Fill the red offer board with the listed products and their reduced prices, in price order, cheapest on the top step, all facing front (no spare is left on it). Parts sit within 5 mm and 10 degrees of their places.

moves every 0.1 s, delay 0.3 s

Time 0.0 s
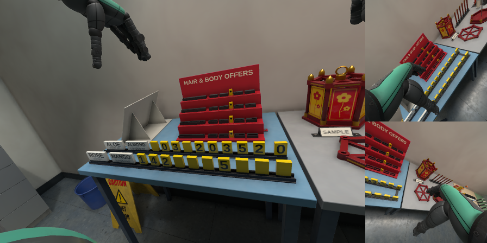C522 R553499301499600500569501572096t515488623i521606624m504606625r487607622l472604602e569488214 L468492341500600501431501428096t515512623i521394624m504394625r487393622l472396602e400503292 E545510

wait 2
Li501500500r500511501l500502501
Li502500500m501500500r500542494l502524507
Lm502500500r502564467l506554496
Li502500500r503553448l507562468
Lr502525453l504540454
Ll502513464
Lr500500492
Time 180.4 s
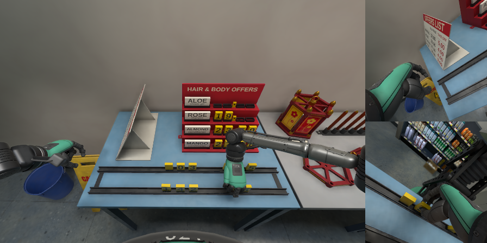C546 R551653307500600499498499400007t515536624i524557625m506557625r490541562l479539556e599568281 L406621319500600501498501400005t515461624i521418625m506463572r490460566l478461560e371531227 E500546

R505460517500520500500t501513496m500494497r500501497l500500498
R508473524500528500500t501512496l500501498e510487497
R509485529500532500500r500501498
R509490531500533500500t501511497i499494498m499495498r500501498l500501499
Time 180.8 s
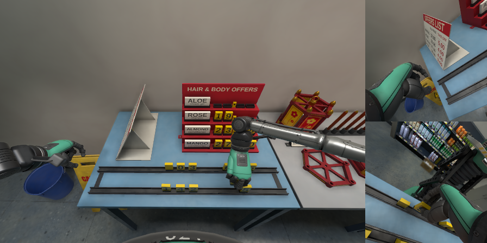C546 R552638309500600499488499401007t515536624i524557625m507557625r490540559l479540553e603563280 L406621319500600501498501400005t515461624i521418625m506463572r490460566l478461560e371531228 E500546

R509493530500534500500t501510497l500501499
R509493529500534500500i500495498r500501499
R509493529500534501500t501510497r500501499
R509493529501534501500t501509497m500496498
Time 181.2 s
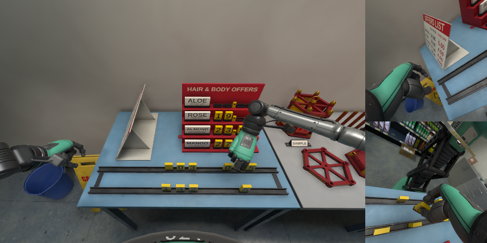C546 R555632321500600499445499416007t515535624i523557625m506557625r490542557l478541552e607559278 L406621319500600501498501400005t515461624i521418625m506463572r490460566l478461560e371531227 E500546

R509493529501534500500e507494495
R509493529500533500500
R509493530500533500500t501510497m500495498
R509493530501534500500t501511497
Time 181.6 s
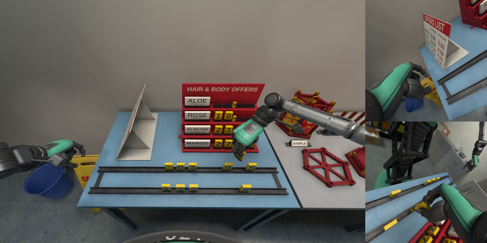C546 R559629333500600499412499453008t515535624i524557625m506557625r490543556l478541551e609559276 L406621319500600501498501400005t515461624i521418625m506463572r490460566l478461560e371531228 E500546

R509493529501534500500t501512496
R509492529501533500500
R509493529501533500500t501511496e505493497
R509493530501534500500
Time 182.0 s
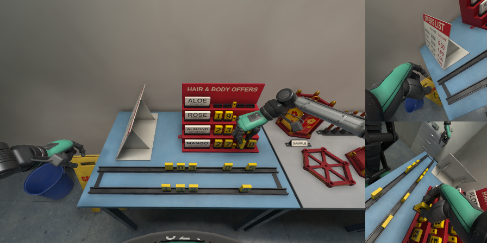C546 R563627346500600499400500500007t515535624i524557625m506557625r490543556l478541551e611557274 L406621319500600501498501400005t515461624i521418625m506463572r490460566l478461560e371531227 E500546

R508493530501534500500
R508493529501534500500
R508493529501533500500t501512496i498494498m499493497
R508493529501533500500
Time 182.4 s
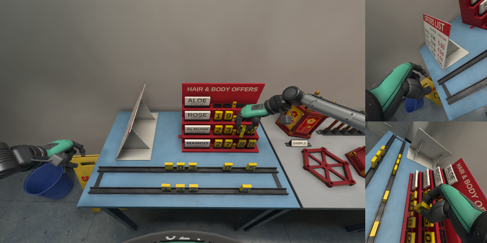C546 R567624358499600499412500547007t515535624i524557625m506558625r490543556l478541551e613555273 L406620319500600501498501400005t515461624i521418625m506463572r490460566l478461560e371531227 E500546

R507493529500534499500
R507493530500534499500t502513496i499493498
R508493530501534499500e489493516
R508495529501532499500
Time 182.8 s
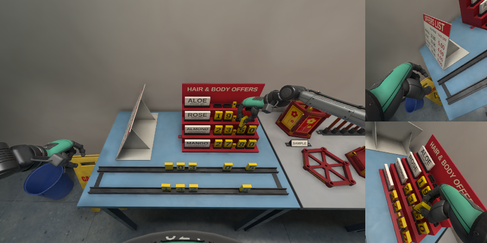C546 R571621372499600500449500586007t515535624i523557625m506557625r490543556l478541551e612552275 L406620319500600501498501400005t515461624i521418625m506463572r490460566l478461560e371531227 E500546

R506501524501527499500
R504509517500520499500t501512496i499494498m500494497
R503510509500511499500
R501506503t501510497m500495498
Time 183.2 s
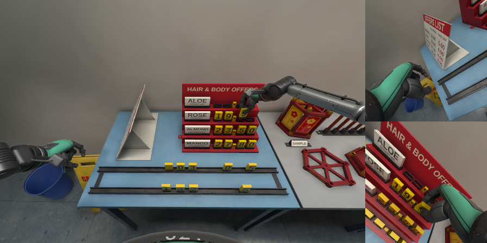C546 R574619384499600501492499600007t515535624i524557625m506557625r490543556l478541551e606551282 L406621319500600501498501400005t515461624i521418625m506463572r490460566l478461560e371531228 E500546

Ri499495498
hold
hold
hold
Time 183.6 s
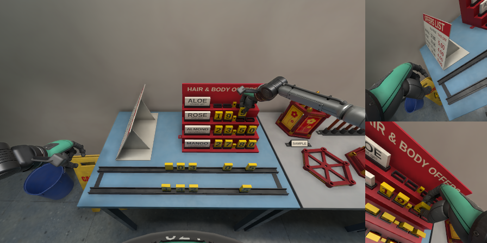C546 R575622386500600501501499600007t515535624i524557625m506557625r490543556l478541551e604553284 L406621319500600501498501400005t515461624i521418625m506463572r490460566l478461560e371531227 E500546

R501505501
R502509502
R501510501
R500508500
R500508500501500499500
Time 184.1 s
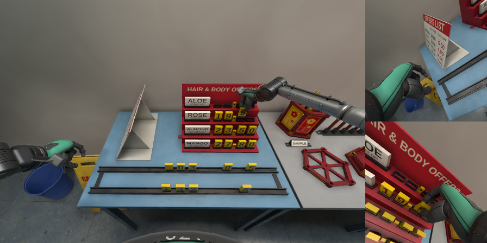C546 R575623386500600501501499600007t515535624i524557625m506557625r490543556l478541551e604553284 L406621319500600501498501400005t515461624i521418625m506463572r490460566l478461560e371531228 E500546

R499509499502499499500
R499507499
R500505499
hold
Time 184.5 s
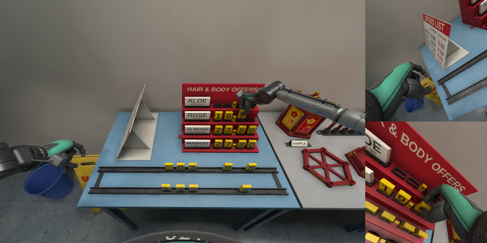C546 R576627387501600501501499600007t515535624i524557625m506557625r490543556l478541551e602555284 L406621319500600501498501400005t515461624i521418625m506463572r490460566l478461560e371531228 E500546

hold
hold
Rt500505498i500498499m500498499
Rt500501500i500501500m500501500
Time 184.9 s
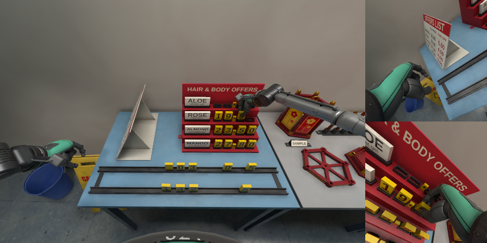C546 R575628387501600503500497600007t515535624i524557625m506556625r490543556l478541551e603556285 L406621319500600501498501400005t515461624i521418625m506463572r490460566l478461560e371531228 E500546

Rt500499500
Rt500499500i500502500m500502500
Rt500498500i500502500m500503501
Rt500498500i500503500m500505501
Rt500492500i500509500m500514501r500500503l500500502
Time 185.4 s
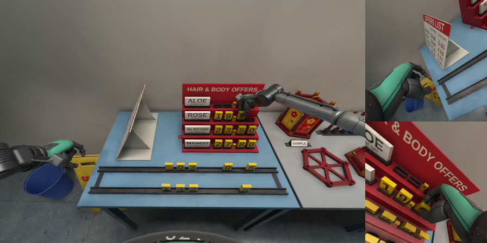C546 R575628387501600503500497600010t515533624i524558625m506556624r490543556l478541551e603556285 L406621319500600501498501400005t515461624i521418625m506463572r490460566l478461560e371531228 E500546

Rt500492500i500509500m500516501r500499504l500499503
R501502500t500495500m500518502r500498507l501498506
Ri500507501m501518504
Rm501517504r499500504l500500503
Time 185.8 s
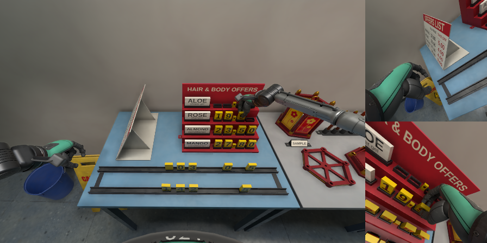C546 R575628387501600503500497600018t515528624i524563625m506558622r490543557l478541552e603556285 L406621319500600501498501400005t515461624i521418625m506463572r490460566l478461560e371531228 E500546

Ri500505501m501517504r500500502l500500502
R500501504i501505501m501517505r500500502l500500502
R500496504i501505501m501518505
R500488503i501505501r500500502
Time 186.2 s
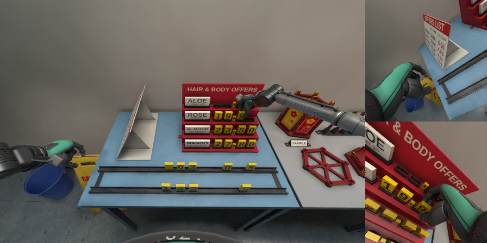C546 R575628386501600503500497600027t515524624i523567625m506565622r490541563l478540557e603556285 L406621319500600501498501400005t515461624i521418625m506463572r490460566l478461560e371531228 E500546

R500478503500499500500m500516504r500499501l501500501
R500473501i499500500
R498476495i500497499m500495499e508488496
R493488483m500488498e511491492
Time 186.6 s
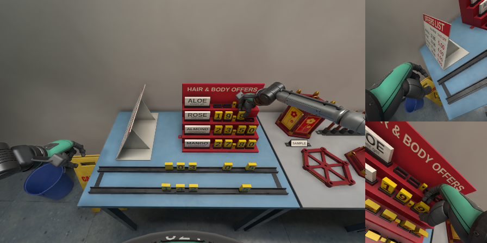C546 R575625386501600503500497600034t515524624i524572626m507576627r490541565l478539559e604555284 L406621319500600501498501400005t515461624i521418625m506463572r490460566l478461560e371531228 E500546

R487505468499501500500i500498500m500487498
R482520457
R481526455m500497499
R481529456499500501500
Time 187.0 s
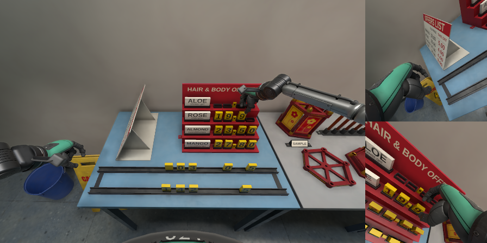C546 R573618381502600503500497600033t515524624i524569625m507574626r490540566l479539560e607551281 L406621319500600501498501400005t515461624i521418625m506463572r490460566l478461560e371531227 E500546

R481529456498500501500
R481528456
R481528456e504508489
R481528456499501500500e503508490
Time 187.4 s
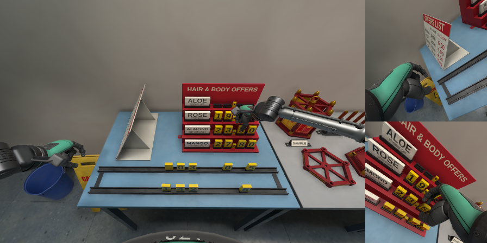C546 R565628363501600502501498600030t515525624i524569626m507569625r490540566l479539560e613553273 L406621319500600501498501400005t515461624i521418625m506463572r490460566l478461560e371531228 E500546

R481528456
R482527459
R484524464499500500500
R488517474
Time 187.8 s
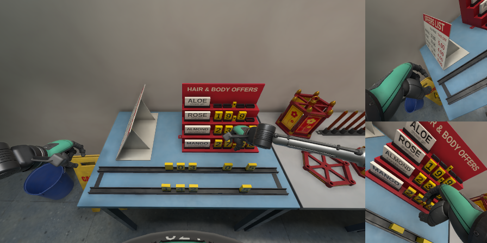C546 R557640345501600501502499600030t515525624i524569626m507569625r490540566l479539560e615557268 L406621319500600501498501400005t515461624i521418625m506463572r490460566l478461560e371531228 E500546

R494508486
R498503495
hold
hold
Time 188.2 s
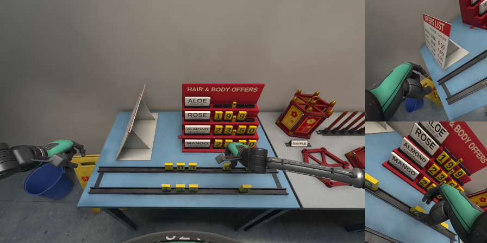C546 R551649331501600500502500600030t515525624i524569626m507569625r490540566l479539560e615563264 L406621319500600501498501400005t515461624i521418625m506463572r490460566l478461560e371531228 E500546

hold
R500509501499500501500t500502500i500496500m500497500
R500517501t500508500i500490500m500492500
R500517500t500507500i500493500m500494500
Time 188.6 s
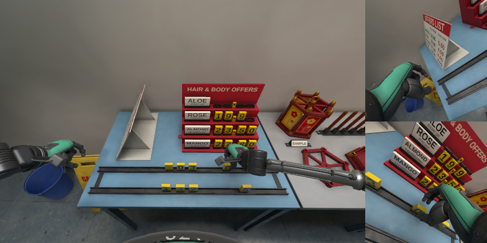C546 R551649331501600500501500600030t515525624i524569626m507569625r490540566l479539560e615563264 L406621319500600501498501400005t515461624i521418625m506463572r490460566l478461560e371531228 E500546

R500510500t500507499i500496499m500497499l500500499
R500504500t500501500i500497500m500498500l500499500
Rt500503500i500496500m500495500
Rm500496500l500500501
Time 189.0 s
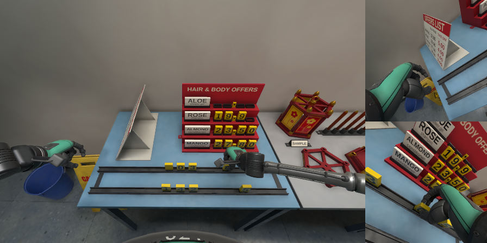C546 R551655331500600499501501600016t515532624i524561626m507563625r490540566l479539559e613565265 L406621319500600501498501400005t515461624i521418625m506463572r490460566l478461560e371531228 E500546

Rt500504500m500496500
R500498500t500507498i499495498m499497499l500501499
R500496500t501514495i498491497m499494497r500500497l500500497
R500488500t502517493i498490496m499493496l501500497
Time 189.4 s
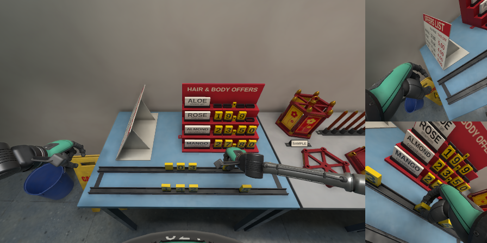C546 R551655331500600499501501600010t515534624i524558626m507559625r490540566l479539560e613565265 L406621319500600501498501400005t515461624i521418625m506463572r490460566l478461560e371531228 E500546

R502479502t502514495i499491497r500500497l501500497e506488500
R509470513r500500497l501501497e508482501
R517465525t502515495i498491497m500493497r500500497
R522465534i498491497r500500497l500500498
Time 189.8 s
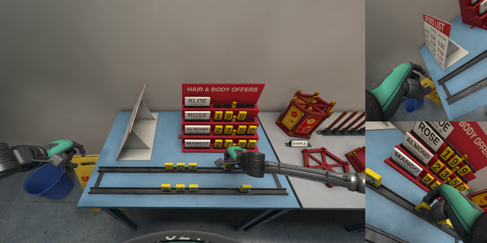C546 R551652331500600499502501600007t515536623i523557625m506558624r490540563l479539557e614565264 L406621319500600501498501400005t515461624i521418625m506463572r490460566l478461560e371531228 E500546

R525467538501500500500r500500497l500500498
R526469539
R526469540501499500500t502514496i498492497m500494498r500501498l500501498
R525469540t502513496m500495498l500501498
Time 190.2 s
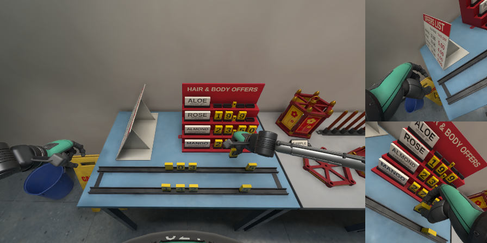C546 R558638342500600499502501600007t515535624i524556625m506558624r490540560l479540554e617557265 L406620319500600501498501400005t515461624i521418625m506463572r490460566l478461560e371531228 E500546

R525469540t501512496i498493497
R526470539501500500500t501511497i499493498r499501499l500501499e496488512
R527470539t501510497i499494498m499496498
R526469539t501509497r499501499
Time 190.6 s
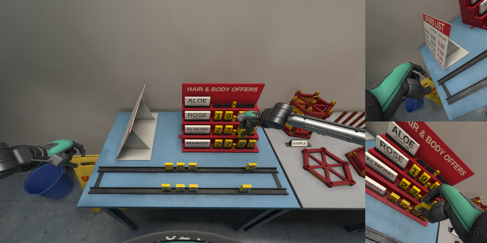C546 R569626358500600500501500600007t515535624i523556625m507558625r491540558l479541552e617552267 L406620319500600501498501400005t515461624i521418625m506463572r490460566l478461560e371531228 E500546

R525472539501500500500i499495498r500501499
R524487537t501508497m500497498r500502499
R521506533m500497499
R514524521501500500500t502510497i499494498
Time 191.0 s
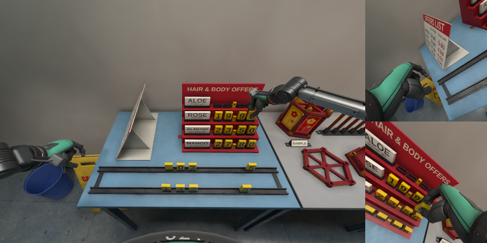C546 R582612377500600501501499600008t515535624i524556626m506558625r490541557l478542551e613547274 L406621319500600501498501400005t515461624i521418625m506463572r490460566l478461560e371531228 E500546

R506533508t502513496i499493497m500495498
R501527500501500499500t502514496m500494497
R499512499
Rt502513496
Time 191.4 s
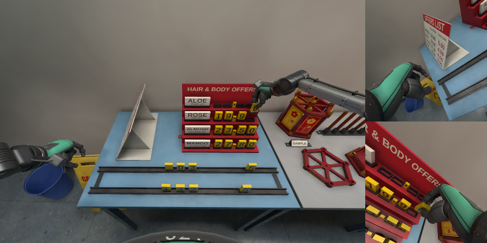C546 R588619386499600502500498600008t515535624i524556625m506558625r490543556l478542551e608551280 L406621319500600501498501400005t515461624i521418625m506463572r490460566l478461560e371531227 E500546

hold
hold
hold
R501504500500501500500t502512496i498493498m499495498
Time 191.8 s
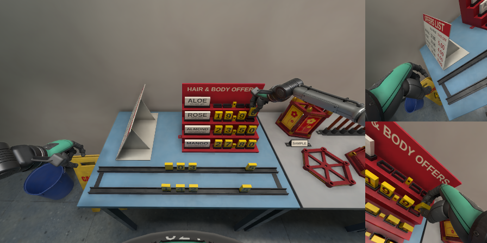C546 R588622386500600502500498600007t515535624i524556625m507558625r490543556l478542551e607553281 L406621319500600501498501400005t515461624i521418625m506463572r490460566l478461560e371531228 E500546

R500508500
R500510500500501500500
R500509500t502511497
R500509500500501500500
R499509501499502500500t502510497
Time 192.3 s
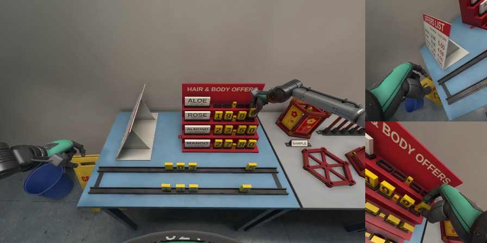C546 R588624386500600502501498600007t515535624i524557626m506558625r490543556l478542551e606554281 L406621319500600501498501400005t515461624i521418625m506463572r490460566l478461560e371531227 E500546

R500507501i499494498m500496498
R500504500t501509497m500497499
Rm500499499
R500504500i499495498
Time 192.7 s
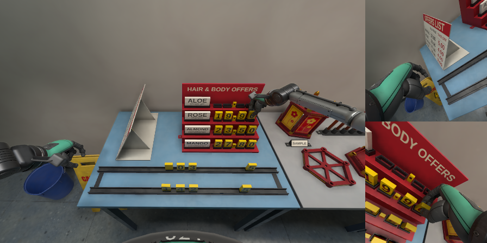C546 R588628386500600502503498600007t516534624i524556625m506557624r490543556l478542551e605555282 L406621319500600501498501400005t515461624i521418625m506463572r490460566l478461560e371531228 E500546

R500504500499501500500
Rt501511497i499494498m500498500
Rt501513496
Rt501510497i499495498
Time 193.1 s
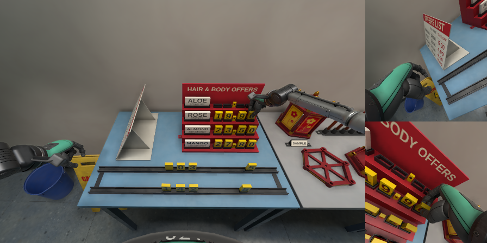C546 R588628387500600502504498600008t515534624i524556625m506557624r490543556l478542551e605555282 L406621319500600501498501400005t515461624i521418625m506463572r490460566l478461560e371531228 E500546

Rt500503499i499498499m500499499
R500503500t500499500i500501500m500501499
Rt500499500m500502500
Rt500498500i500502500m500503500
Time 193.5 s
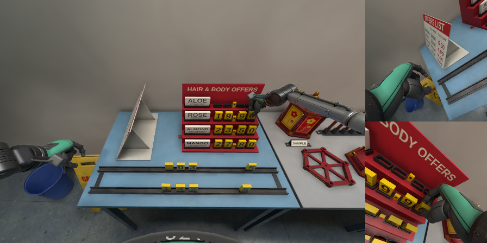C546 R588628387500600502505498600007t515534624i524556625m506557624r490543556l478542551e605555282 L406621319500600501498501400005t515461624i521418625m506463572r490460566l478461560e371531228 E500546

Rt500498500i500503500m500504501
Rt500495500i500508500m500509501r500499501l500499501
Rt500492500i500510500m500514502r500500503l500500503
Rt500494500m500517503r500499504l500499503
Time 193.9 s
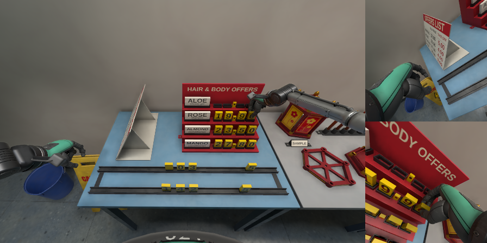C546 R588628387500600502505498600011t515531624i524558625m506557623r490543556l478542551e605555282 L406621319500600501498501400005t515461624i521418625m506463572r490460566l478461560e371531228 E500546

Rt500497500i500508501m500519504r500498507l501497504
Ri500507501m500518504l501498505
Ri500507501m500518504r500499504l500500503
Rm500518505r500500502l500501503
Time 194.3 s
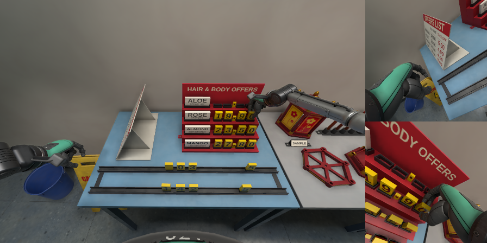C546 R588628386500600502505498600023t515525624i523564625m506561622r490542559l478541553e605555283 L406620319500600501498501400005t515461624i521418625m506463572r490460566l478461560e371531228 E500546

R501499504i501507501m501519505r500500502l500500502
R501493504m501519505e501494501
R501484503m501518504e504489500
R500477503m501516503
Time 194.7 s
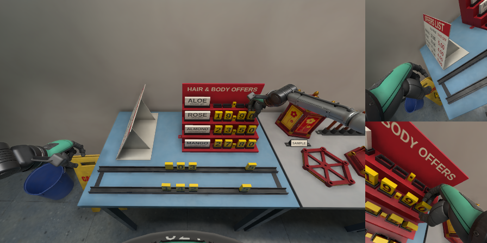C546 R588628386501600502505498600027t515524624i523567625m506566623r490540565l478540558e606555283 L406620319500600501498501400005t515461624i521418625m506463572r490460566l478461560e371531229 E500546

R500480499i500498500m500506501
R500486496i500496499m500493499
R500492496m500487498
Rm500488498
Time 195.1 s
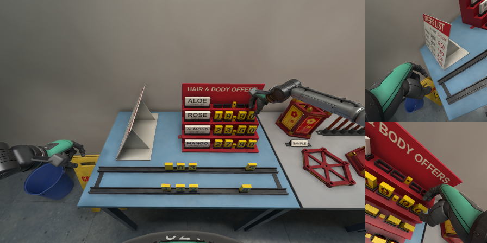C546 R587621386500600502505498600039t515524624i524573626m507584628r490540566l478539559e607551281 L406621319500600501498501400005t515461624i521418625m506463572r490460566l478461560e371531227 E500546

Ri500499500m500492498
hold
hold
hold
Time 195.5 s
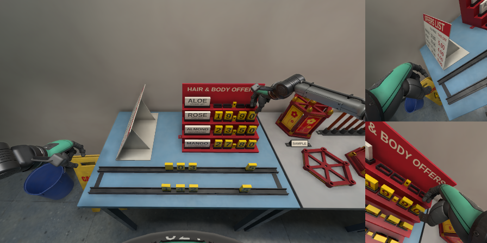C546 R587618385500600501505499600032t515524624i524569625m507573626r490540566l478539559e608550280 L406621319500600501498501400005t515461624i521418625m506463572r490460566l478461560e371531228 E500546

Rt500498500i498508501m498495501
Rm498491497
Ri498508500m498491496
Ri498506499m499491496
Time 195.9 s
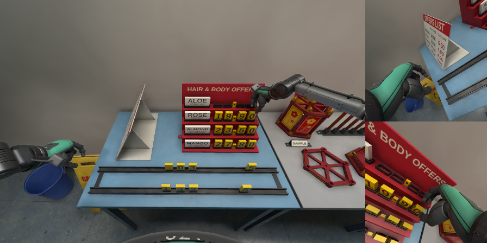C546 R587618385500600501505499600030t515524624i524569625m507569625r490540566l478539559e608550280 L406621319500600501498501400005t515461624i521418625m506463572r490460566l478461560e371531227 E500546

Ri499505500m500491496
Ri499504500m500492496
Ri500502500m501492495
Rm500492495
